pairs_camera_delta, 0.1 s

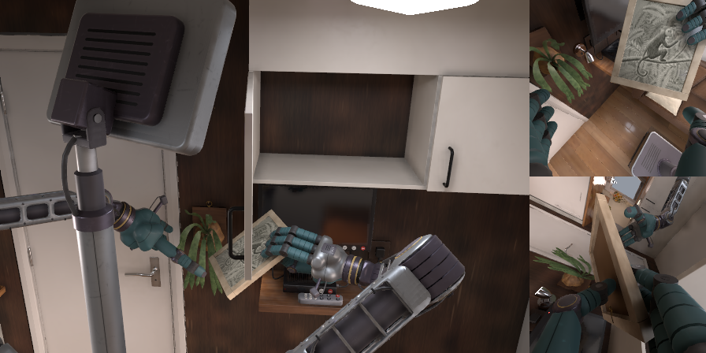R 28 224 1492, -91 -20 36, -12 -71 -70, 0, tips 0 -18 231, 37 11 235, 0 11 234, -37 11 235. L -268 253 1538, 59 54 60, 56 25 -79, 202, tips 0 147 212, 37 -144 216, 0 -144 217, -37 -144 216. Camera 2128, 1 -94 -34

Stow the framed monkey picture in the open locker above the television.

R: position x=+36 y=-15 z=-37 rotation rx=-1.3 ry=+2.2 rz=+7.9 grip=-1 thumb thumb_x=+0 thumb_y=+17 thumb_z=-7 index index_x=+0 index_y=-10 index_z=-4 middle middle_x=+0 middle_y=-10 middle_z=-4 ring ring_x=+0 ring_y=-10 ring_z=-4 | L: position x=-6 y=+1 z=-2 rotation rx=-0.7 ry=+0.2 rz=+0.3 thumb thumb_x=+0 thumb_y=+0 thumb_z=+0 index index_x=+0 index_y=+0 index_z=+0 middle middle_x=+0 middle_y=-1 middle_z=+0 ring ring_x=+0 ring_y=+0 ring_z=+1
